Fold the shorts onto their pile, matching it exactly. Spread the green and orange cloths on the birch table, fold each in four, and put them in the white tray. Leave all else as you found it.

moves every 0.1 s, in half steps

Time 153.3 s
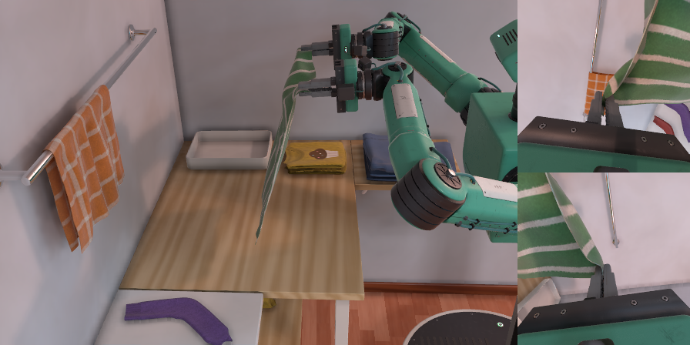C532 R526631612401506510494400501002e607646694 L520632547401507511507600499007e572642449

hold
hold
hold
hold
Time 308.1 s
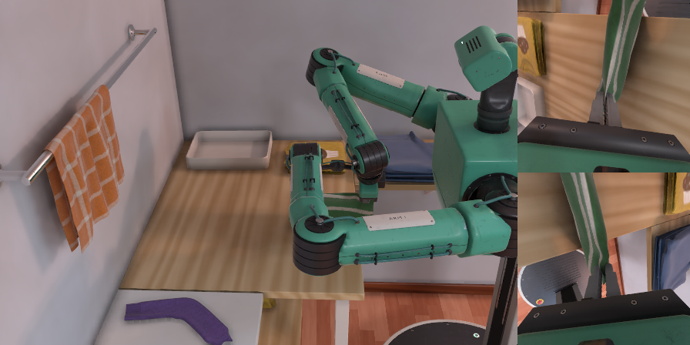C532 R568733579505588547509453588008e546655640 L527734584505588547490547412004e526681466

R498528465509500499500 L497528467509500499500
R500528466509500499500 L498528463509500499500
R500528466509500499500 L500526466511500500500
R498528465509500499500 L498528465511500500500
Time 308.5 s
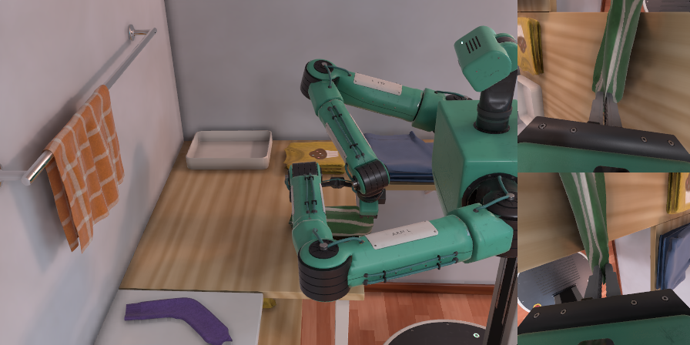C532 R568739572506585553509447584008e541659627 L527740577506585553491553416004e528688456

R500528466509500499500 L497528467509500499500
R499528472508500501500 L498528471509500499500
R500528477508500501500 L500528477509500499500e515526465
R499528478509500499500 L499528478509500499500e515522465
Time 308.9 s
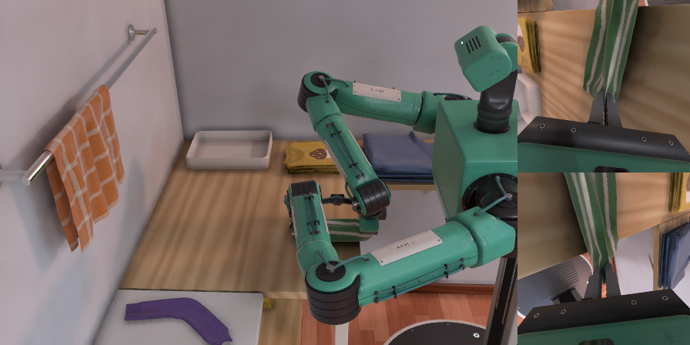C532 R567746566506581559509441580008e538663616 L526746571506581558492559420004e532694447

R499528478509498499500e496504445 L499528478511500500500e516528468
R501528479509498499500e502490437 L499528478511500500500
R500526477509500499500e501496445 L501526479511500500500
R500528477509502499500 L499526478509500499500
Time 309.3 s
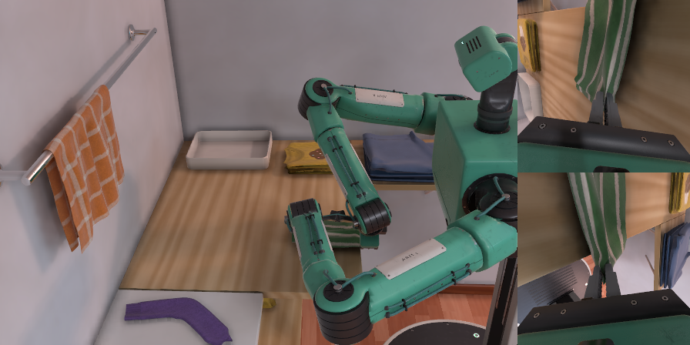C532 R566752561507576564508435576008e538663603 L526752566507576564492565424004e535700440

R499528478507500498500 L499528480509500499500
R499526478506500500500 L499526480509500499500
R499522478506500500500 L499524478509500499500
R500520477506500500500 L500520477506500500500
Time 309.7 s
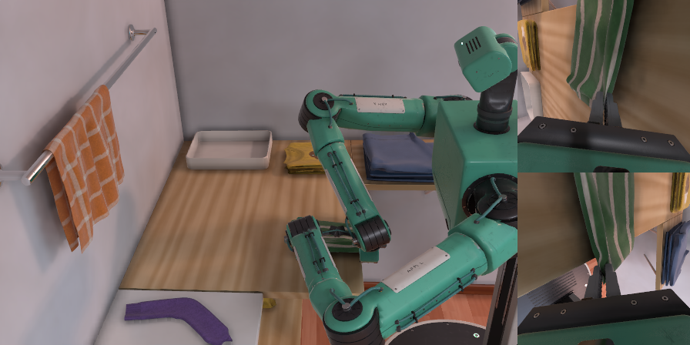C532 R566757556507572569508431572008e538669595 L525758561507572569492569428004e540705434

R501520479506500500500 L497520478506500500500
R502514488 L500512487
hold
hold
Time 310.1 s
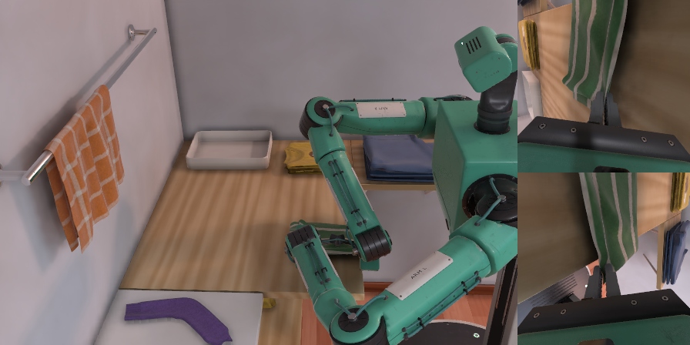C532 R566760554507571570508429570008e538672590 L525761558508570571492571430004e543708430

hold
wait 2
R501500503 L501498503
L501500504
hold
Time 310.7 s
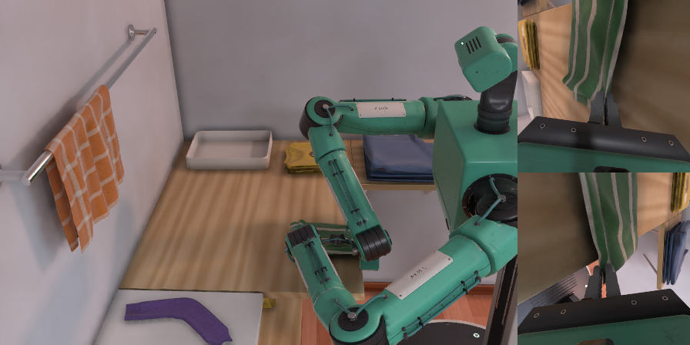C532 R566760554507571570508429570008e538672590 L525761559508571570492571430004e542708431

R501498503
hold
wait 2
R502500501500500500510 L502498501500500500510
R502498501 L502496501500500500505
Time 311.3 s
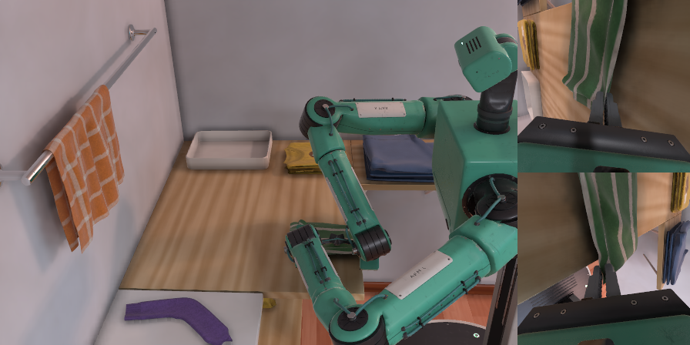C532 R566760554507571570508429570015e538672590 L524761559508571570492571430012e542708431

L500496500
R502496501 L502496501500500500507
L502498501
hold
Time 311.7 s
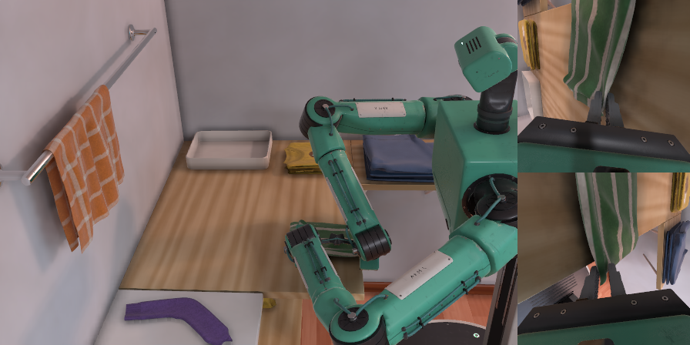C532 R566760554507571570508429570018e538672590 L524760558508570570493571430008e543708430

L502498501
R502498501500500500497
hold
hold
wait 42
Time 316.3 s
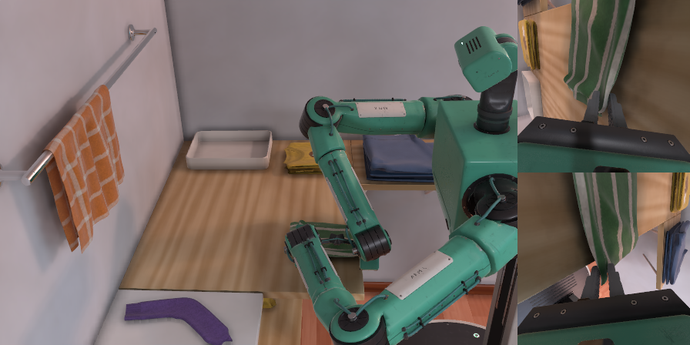C532 R566759554507571570508429570015e538672590 L524760558508570571493571430015e543708430

R502500501500500500508 L502498501500500500507
R502498501
R502498501
hold
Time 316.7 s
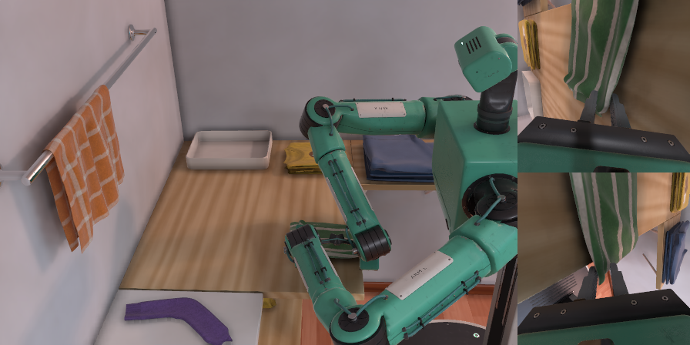C532 R566759554508571570508429570023e538672590 L524760558508570571493571430022e543708430

R501498496 L501496496
R501494485 L501494485
R500492477500500500503 L500492477500500500503
R499492474 L501492475
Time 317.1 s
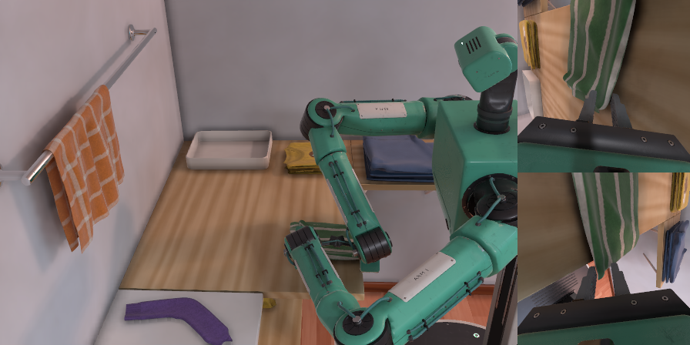C532 R565758550508571570507429570026e538672588 L524759555508570571493571430025e544707428

R498492476 L500490477
R500492477 L500490477
R499480478496500501504 L498480476496500501505e508482484
R499462478489500500500 L499462478489500502500e497460490
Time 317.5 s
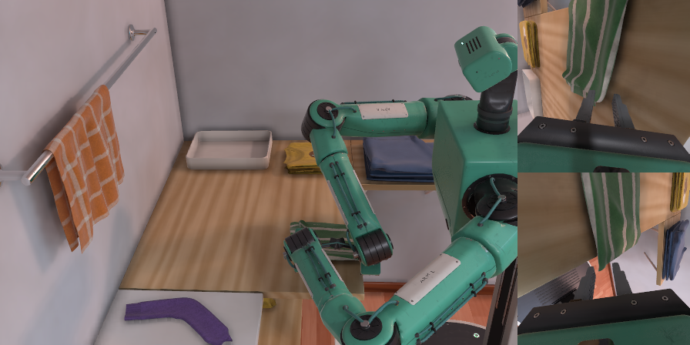C532 R565755545508572569507431572030e539671585 L523756549508572569493570429030e547705423

R498448482484500503504 L501448481484500503503
R500442483484500503500 L500444483482500502500
R500448489486492503500 L500448483485496501500
R497460503487482506500 L502454484489490500500
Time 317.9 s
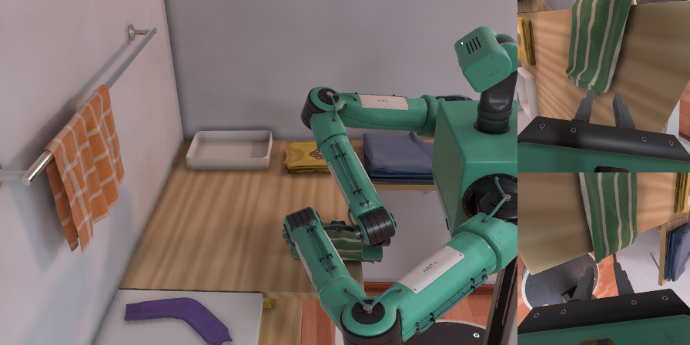C532 R564745542503579561506439579034e540664589 L523745545505579561494561421033e546696423

R494466517489472507505 L504460484494486500500
R492468521489470507500 L503464486494484500500
R492468521491470507503 L503464486494484500500
R493470519490470509500e508460531 L503464486494484500500
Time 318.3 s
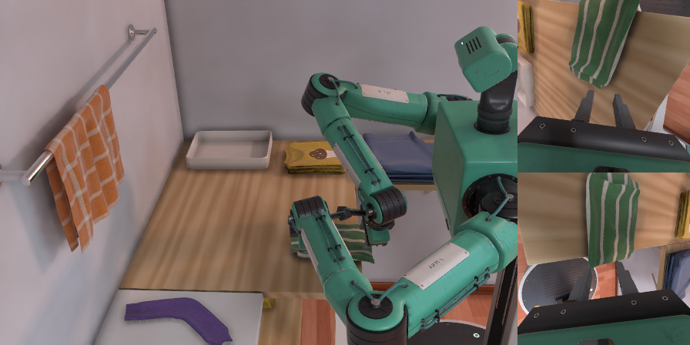C532 R562738545487583553491445583042e541657595 L523738542499582558503558418033e547690420

R494468517490468509500 L503462486494484500500
R494468517491468507500 L503462486494486500500e502468494
R493468519489470507505 L503462486492486499500
R493468519488470509500 L503464486492484499500
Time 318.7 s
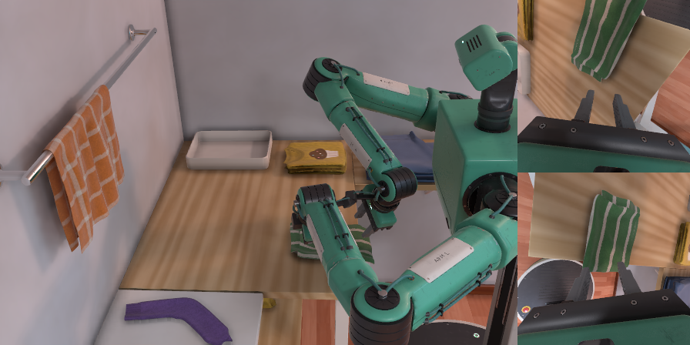C532 R560731549471586542475451583047e542649603 L523730538493585553512553416033e548683419

R495468519490470509503 L503464486494484500500
R496466516491470507500 L503462486494484500500
R497474514492478505500 L502470488496488501500
R499486508497488503500
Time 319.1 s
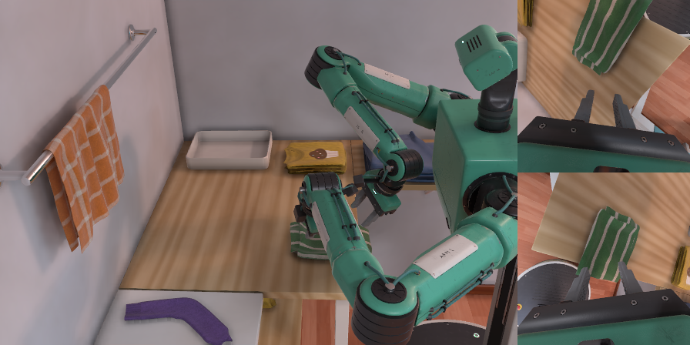C532 R559726552460587529462455581050e544644612 L523723535488586549521551416033e549679418

L502496501
R500500500500500500500 L502498501
R502500501
B498501500
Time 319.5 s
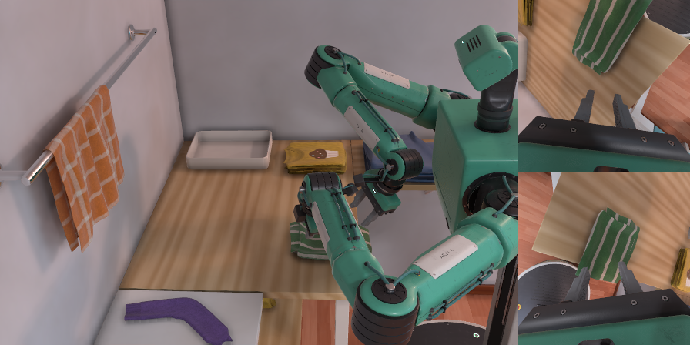C532 R559726552459587529461455580050e544644613 L523723535488586549521550416033e549678417

B490503500
B479506500
B468509500
B458512499
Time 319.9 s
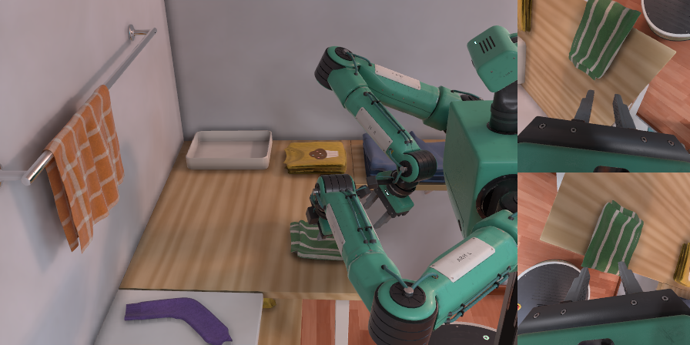C532 R569726548460587529461455580050e552643609 L533723532488586549521550416033e557678414

B449514499
B443516499
B438517500
B435518500
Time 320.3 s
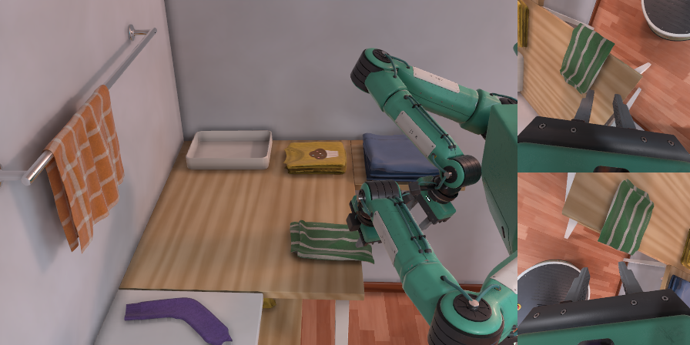C532 R593726539460587529461455580050e575644601 L557723523488586549521550416033e579678406

B435518500
B436518499
B440517499
B446516500
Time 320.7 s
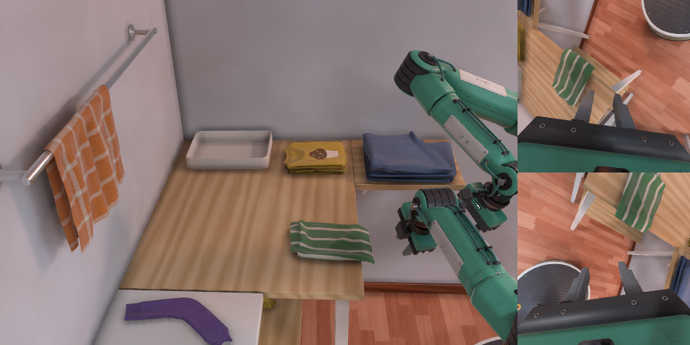C532 R618726529459586530462454580050e601644592 L583723513488586549520551416033e605678397

B452514500
B461511500
B472507500
B483504500
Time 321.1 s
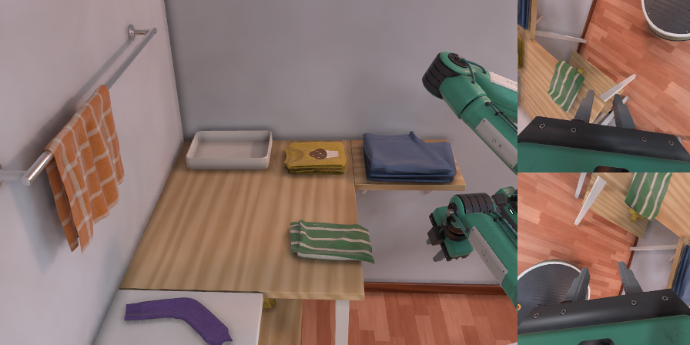C532 R633726524459586530462454580050e617644586 L597723508488586549520551416033e621679390

hold
hold
hold
hold
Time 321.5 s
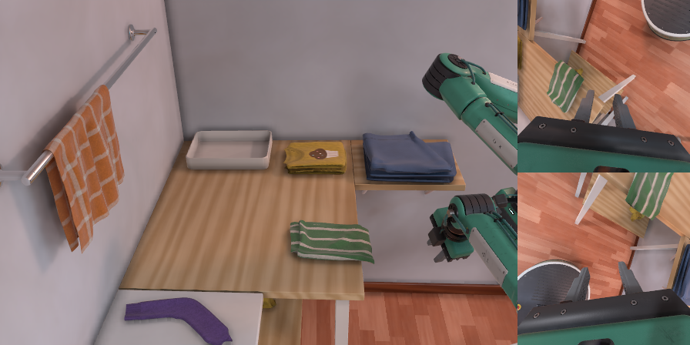C532 R633726524460587530461455580050e619644585 L597724508488586549520550416033e623679390

hold
hold
hold
R482514521507492509500
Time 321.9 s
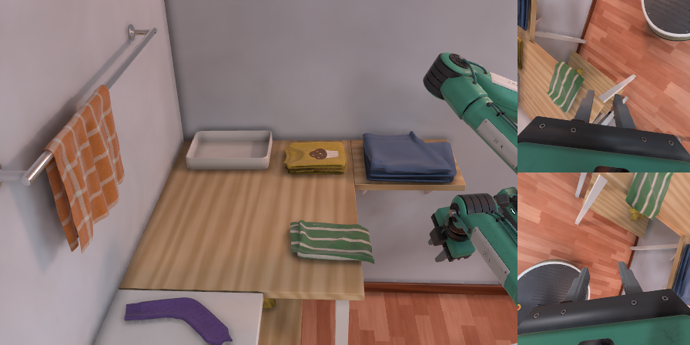C532 R633726524459586530461454580050e619644585 L598723508488586549520550416033e623678390

R462528539515484516503
R453534547520480520500
R453534547520480522500
R452534544520480522500
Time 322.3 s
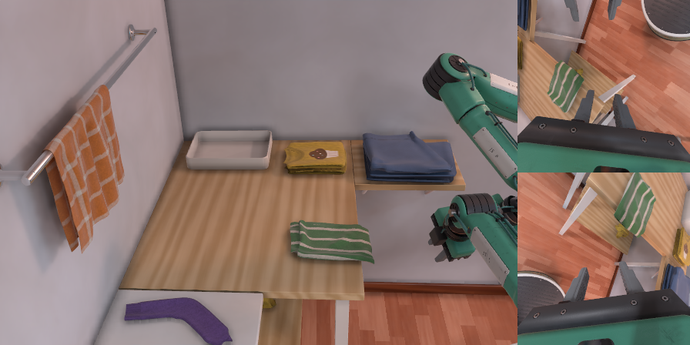C532 R623734534442574534459438566053e619644585 L598723508488586549520550416033e623678390

R454534545518480521504
R454534545518480521500
R454534545520480522500
R455534543520482522500e494508481
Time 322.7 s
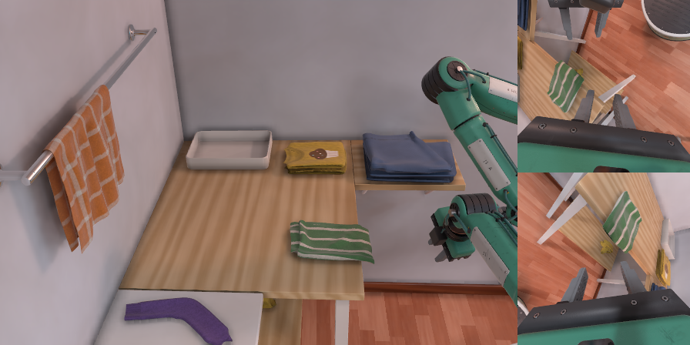C532 R612741543427559534461423551057e618646583 L598723508488586549520550416033e623678390

R455534543520480522503
R455532543520480520500
R457532542518480519500
R457532542518480521500
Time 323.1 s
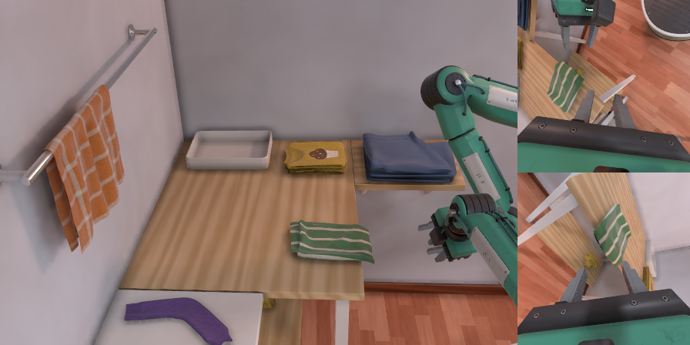C532 R602749552415543530467412534060e616649579 L598723508488586549520550416033e623678390

R455532541518480521503e481562529
R456534539518482519500e476604602
R455536543518482519500e486626648
R455534548520482522500e507628651
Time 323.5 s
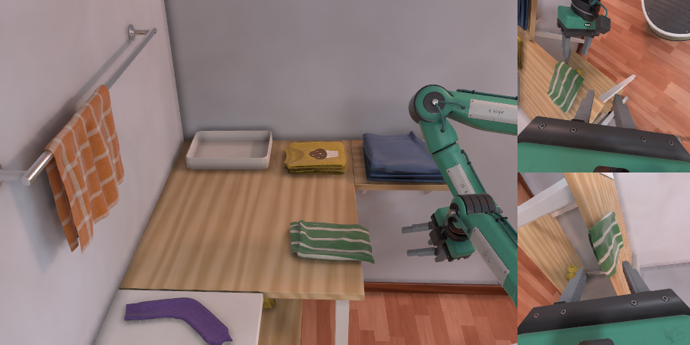C532 R592756560406526522477404517063e613668595 L597723508488586549520550416033e623678390

R458532544520480522504e524610634
R459532543520480522500e533594614 Le500498500
R460530539518482521500e535572591
R476518525512488513500e526546556
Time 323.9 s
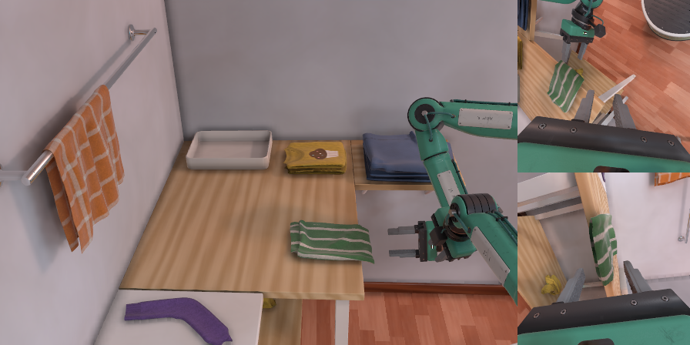C532 R584763568401510512491400502067e618688619 L598723508488586549520550416033e623678390

R492504510
hold
hold
hold
hold
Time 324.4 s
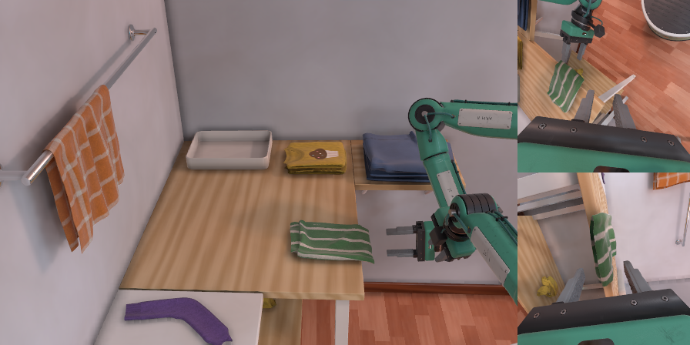C532 R583763568401509510491400501067e620690622 L598723508488586549520550416033e623678390

R484502503499500502497e506508513
R466504505e515518529
R457504506500500500500e519520535
R460504505e519522530
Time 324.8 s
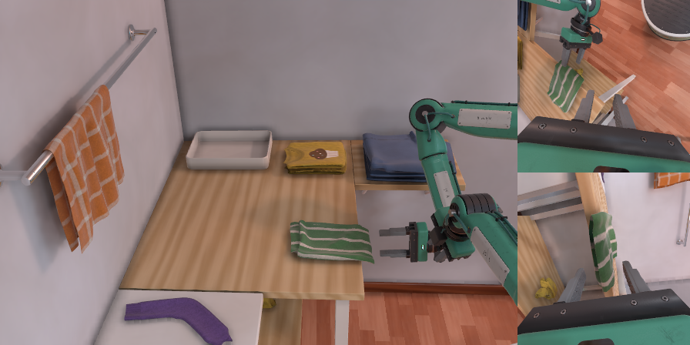C532 R577764569401508510492400501064e622693627 L598723508488586549520550416033e623678390

R460502505e518520528
R464504506e517524523
R477500504500500500497e512516515
R493500502500500500497
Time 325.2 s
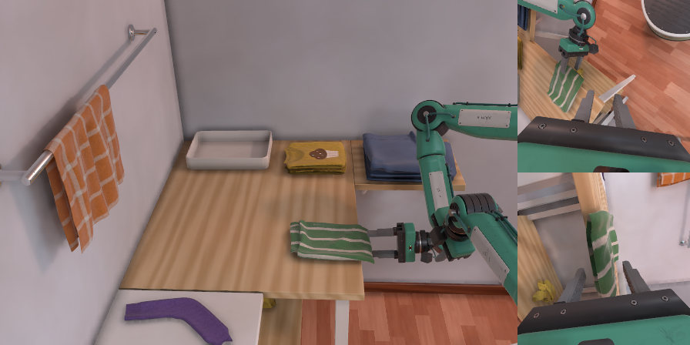C532 R570765570401509511491400501064e626697632 L598723508488586549520550416033e623678390

hold
hold
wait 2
R496498501499500502500
R489498502501500504500e506514506
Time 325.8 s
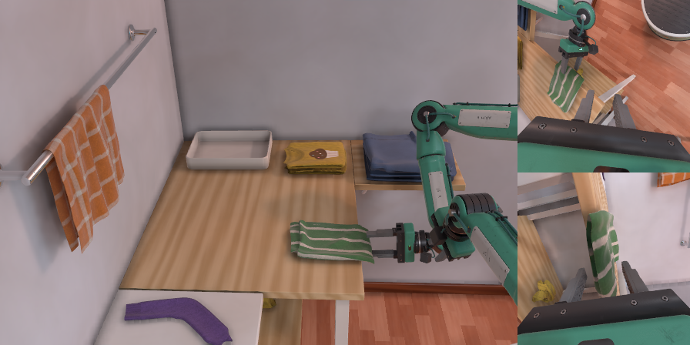C532 R569765570401508510492400501061e626697632 L598723508488586549520550416033e623678390

R487498502501500504500e509520510
R488498504501500504489e509518510
R493496502e509516510
R497496501499500502485e510514512
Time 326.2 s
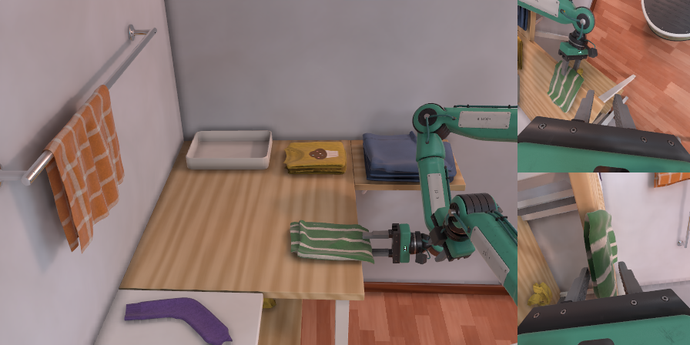C532 R566765570401505510495400500050e628701634 L598723508488586549520550416033e623678390

R503496499e510514512
R504496499500500500490e510512512
R504494499e512514513
R502494501500500500490e512514513
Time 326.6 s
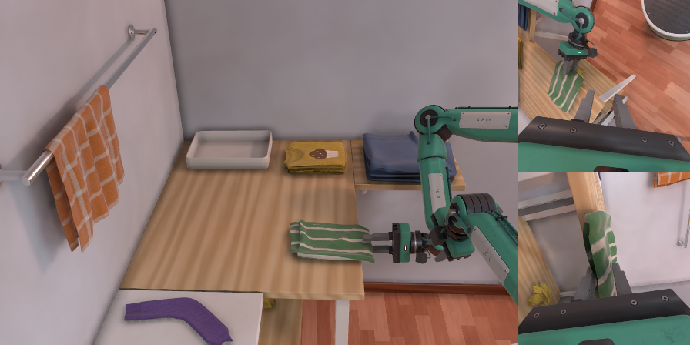C532 R566764570401505510495400501030e630704636 L598723508488586549520550416033e623678390

R504496501e511514510
R502496501500500500490e511514510
R502494501e513516511
R504496501500500500495e510514508
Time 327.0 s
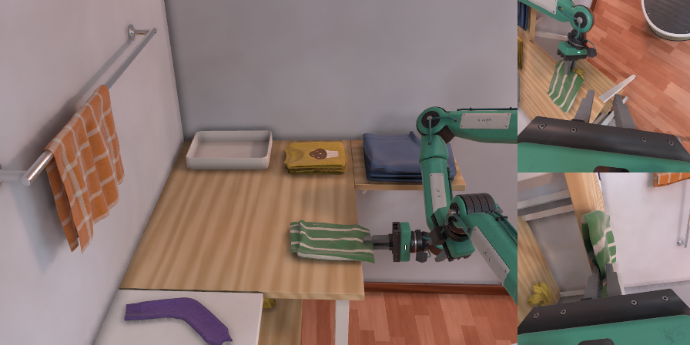C532 R567764570401506511494400501009e633707639 L598723508488586549520550416033e623678390

R504494499499500502495e505508504
hold
hold
hold
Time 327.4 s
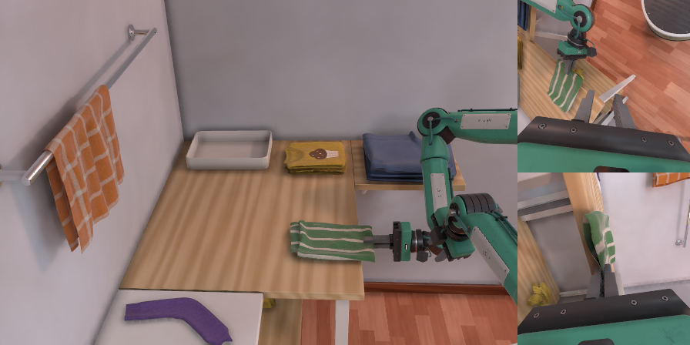C532 R567763570401505511495400501004e633708640 L598723508488586549520550416033e623678390

R500482500501500498490
R497466501501500496500
R497458501499500496500
R499458502499500496500
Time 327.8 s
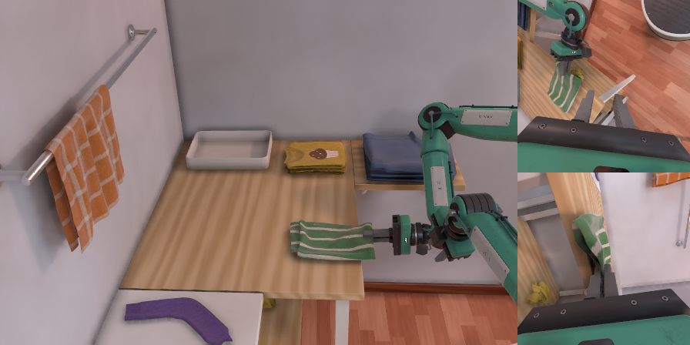C532 R566757570401508511492400501003e634704641 L598723508488586549520550416033e623678390

R498458499499500496500e499468508
R496458501499500496500
R490454505499500491500
R484450509498500487500
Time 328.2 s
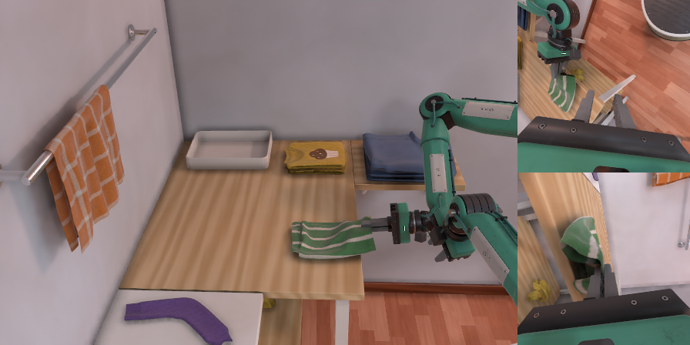C532 R564748571401514511487401501003e635697644 L598723508488586549520550416033e623678390

R479446510498500487500e508448518
R478446509498498487500e508446513
R478446507497500484500
R480446508497500484500
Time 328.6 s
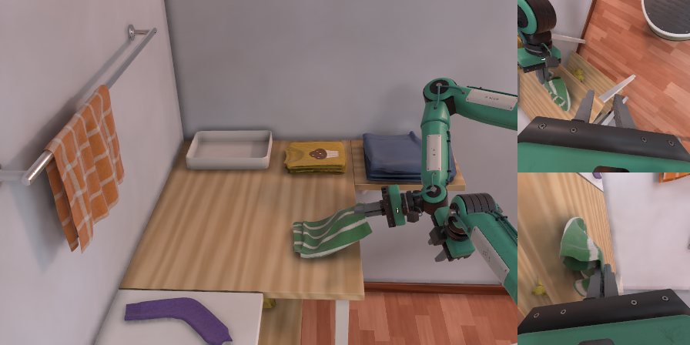C532 R559737573404524510476403503003e637686648 L598723508488586549520550416033e623678390

R479444510499500485500
R479446510499500485500
R479446510497500484500e511452506
R479444511497500484500e511446504
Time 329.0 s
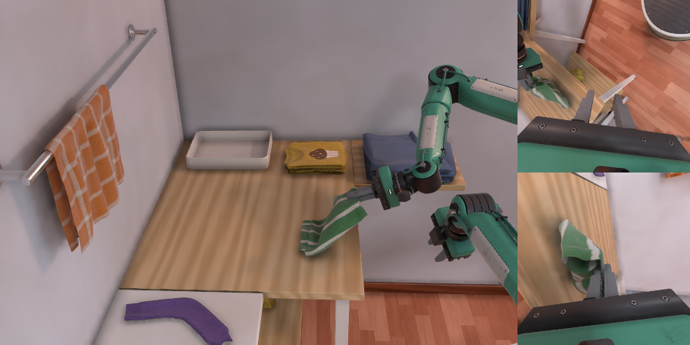C532 R555726575407535510465406504003e639677650 L598723508488586549520550416033e623678390

R474442518499500485500e514450507
R469440527499500485500e515454505
R464440534497500484500e520454509
R464438534497500486500e519458507
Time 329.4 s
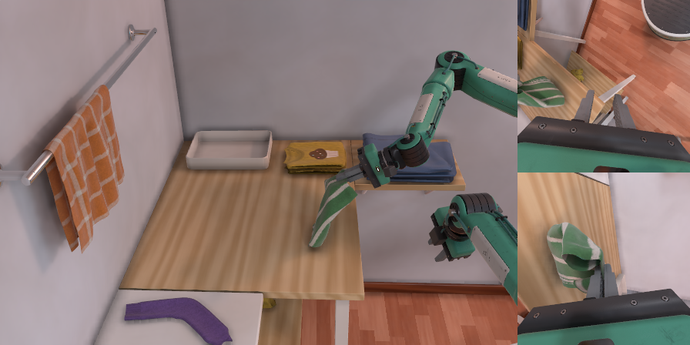C532 R547714581411546509455411505003e643666652 L598723508488586549520550416033e623678390

R464438534498500487500e515460501
R464438534499500485500
R467438533499500485500
R470444530499500485500
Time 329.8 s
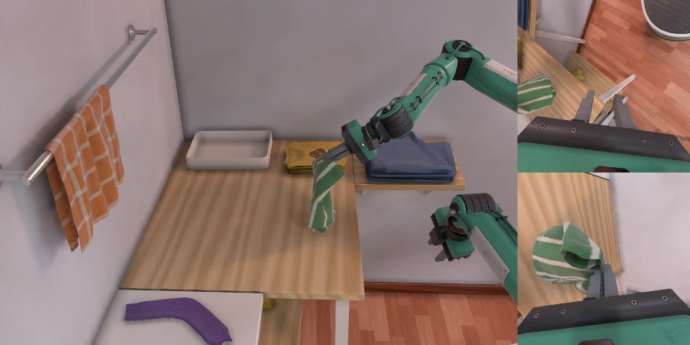C532 R540701588417555509445416506003e646658652 L598723508488586549520550416033e623678390

R481464518499500491500
R494484506
hold
R502498501500500500500
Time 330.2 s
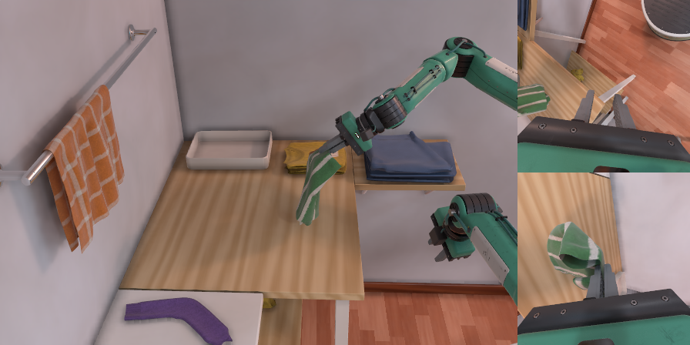C532 R538698589418557508443418506003e647656651 L598723508488586549520550416033e623678390

hold
hold
hold
hold
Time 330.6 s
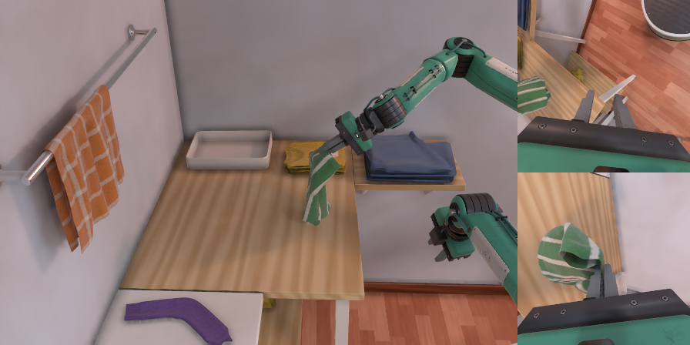C532 R537698589418557508443418506003e647656651 L598723508488586549520550416033e623678390

hold
hold
hold
hold
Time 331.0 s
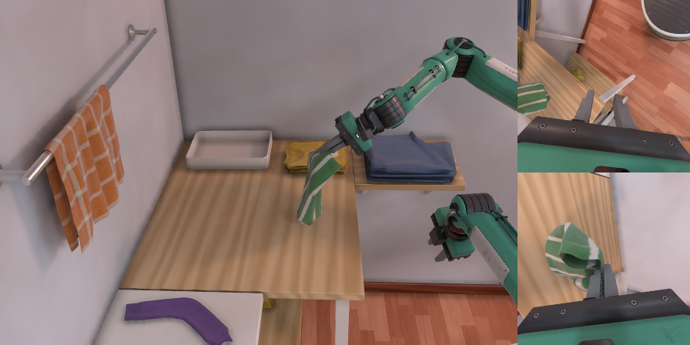C532 R537698589418557508443418506003e647656651 L598723508488586549520550416033e623678390

hold
hold
hold
hold
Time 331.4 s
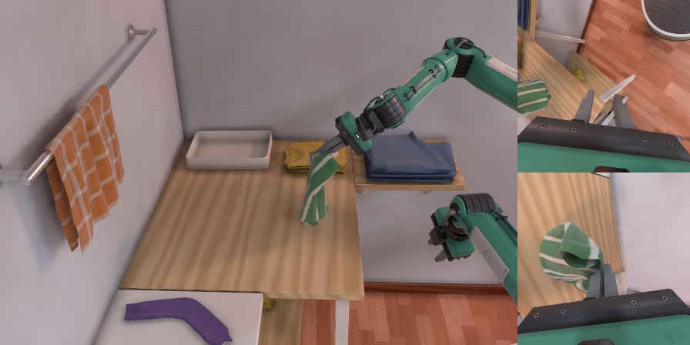C532 R537698589418557508443418506003e647656651 L598723508488586549520550416033e623678390

hold
hold
hold
hold
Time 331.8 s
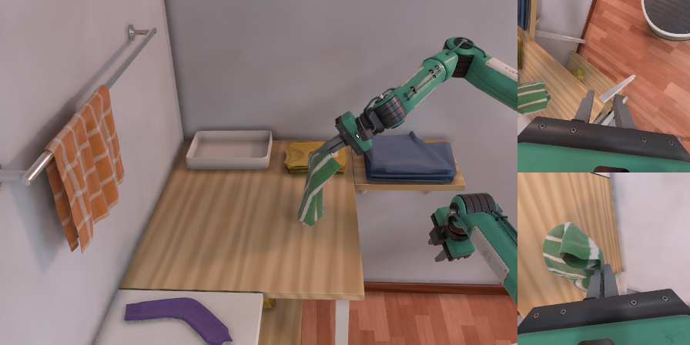C532 R537698589418557508443418506003e647656651 L598723508488586549520550416033e623678390

hold
hold
hold
hold
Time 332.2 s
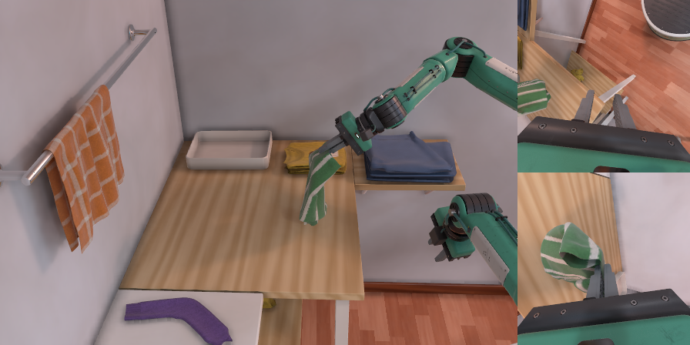C532 R537698589418557508443418506003e647656651 L598723508488586549520550416033e623678390

hold
hold
hold
hold
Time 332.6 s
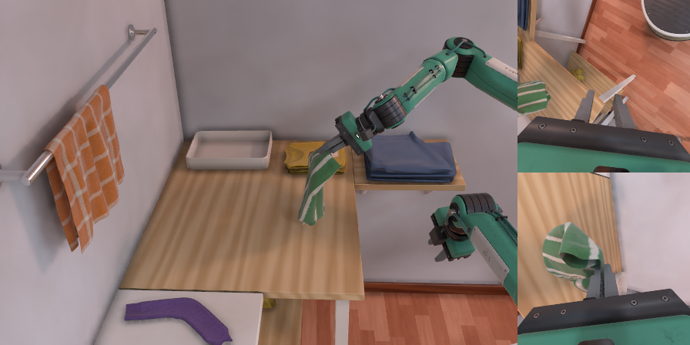C532 R537698589418557508443418506003e647656651 L598723508488586549520550416033e623678390

hold
hold
hold
hold
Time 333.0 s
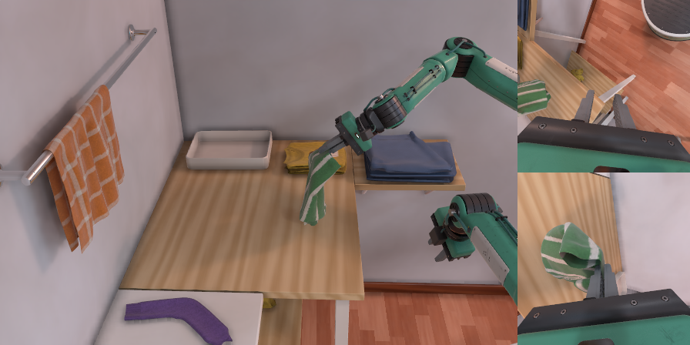C532 R537698589418557508443418506003e647656651 L598723508488586549520550416033e623678390

hold
hold
hold
hold
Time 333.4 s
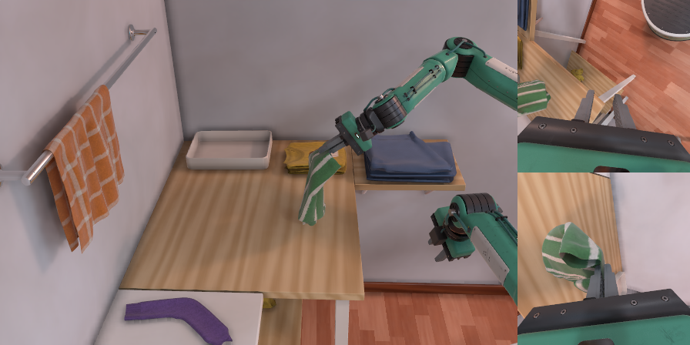C532 R537698589418557508443418506003e647656651 L598723508488586549520550416033e623678390

hold
hold
hold
hold
